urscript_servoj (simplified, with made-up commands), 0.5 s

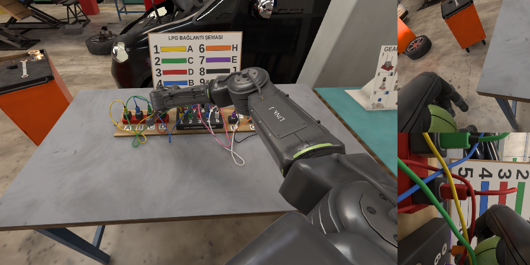R joints 87 27 -113 63 34 -70 46, 678 -342 897, 3 -75 -66, 100 -2 6, 1, tips 11 36 124, 16 59 126, 7 45 62, -10 43 55, -22 42 50. L joints 81 93 -67 127 78 -69 50, 401 364 1036, 3 -16 -99, -98 -18 0, 11, tips 15 -28 124, 15 -66 125, 6 -43 75, -10 -40 66, -22 -39 59. Torso joints 405. Base. Head -33 45. Camera 91 -43 1376, 59 -38 -71, -54 -84 0
right: servoj([1.5231, 0.4642, -1.9700, 1.0950, 0.5951, -1.2229, 0.8013])
right: rq_move(253)
right: set_thumb([0.011, 0.036, 0.124])
right: set_index([0.016, 0.059, 0.126])
right: set_middle([0.007, 0.045, 0.062])
right: set_ring([-0.010, 0.043, 0.055])
right: set_little([-0.022, 0.042, 0.050])
left: servoj([1.4146, 1.6318, -1.1757, 2.2204, 1.3584, -1.1967, 0.8773])
left: rq_move(225)
left: set_thumb([0.015, -0.028, 0.124])
left: set_index([0.015, -0.066, 0.125])
left: set_middle([0.006, -0.043, 0.075])
left: set_ring([-0.010, -0.040, 0.066])
left: set_little([-0.022, -0.039, 0.059])
set_torso([0.405])
set_base([0.000, 0.000, 0.0000])
set_head([-0.5724, 0.7901])

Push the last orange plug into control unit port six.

right: servoj([1.5203, 0.4897, -1.9552, 1.1234, 0.5826, -1.2047, 0.8409])
right: rq_move(255)
right: set_thumb([0.016, 0.052, 0.119])
right: set_index([0.019, 0.041, 0.120])
right: set_ring([-0.010, 0.043, 0.056])
right: set_little([-0.021, 0.042, 0.050])
left: set_little([-0.021, -0.040, 0.059])
set_base([0.000, 0.000, 0.0001])
set_head([-0.5709, 0.7901])
